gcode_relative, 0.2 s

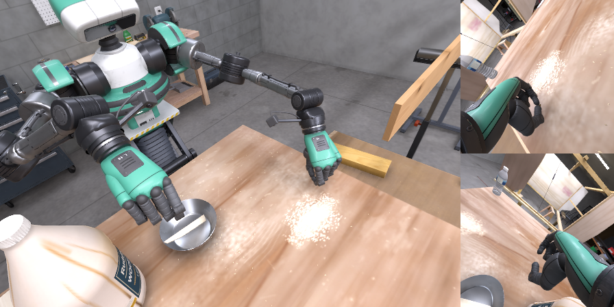R 662 -185 534, 21 1 -98, 97 8 21, 10, tips 18 29 107, 17 65 108, 6 44 74, -10 40 66, -21 39 59. L 714 184 344, 0 1 -100, -87 50 0, 0, tips 18 -36 107, 20 -52 108, 6 -44 64, -10 -42 58, -22 -42 52. Camera 943 -227 872, -62 42 -66, 65 74 -15

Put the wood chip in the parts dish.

T1 G91 G1 X0.0 Y0.0 Z0.0 A0.0 B0.0 C0.0 S10.6
T2 G91 G1 X-9.0 Y-17.8 Z28.9 A-0.1 B-0.7 C4.0 S0.6
